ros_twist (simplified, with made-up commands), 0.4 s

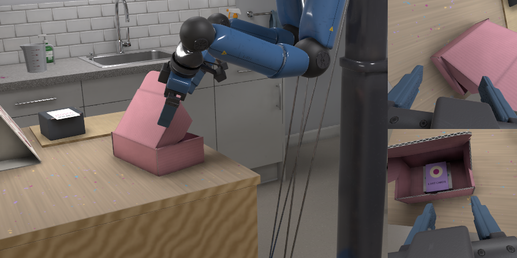R 439 -70 176, 60 29 -74, 45 -90 1, 60. L 531 203 186, 25 -52 -82, -33 -84 43, 94. Base. Camera 724 1400 484, -20 -94 -28, -97 22 -5

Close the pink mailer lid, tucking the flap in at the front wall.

right_twist: {linear: {x: -0.027, y: 0.075, z: 0.052}, angular: {x: -0.08, y: 0.15, z: -0.01}}
right_gripper: {position: 0.060}
left_twist: {linear: {x: 0.118, y: -0.165, z: -0.027}, angular: {x: -0.19, y: 0.23, z: -0.39}}
left_gripper: {position: 0.094}
cmd_vel: {linear: {x: 0.000, y: 0.000}, angular: {z: 0.000}}
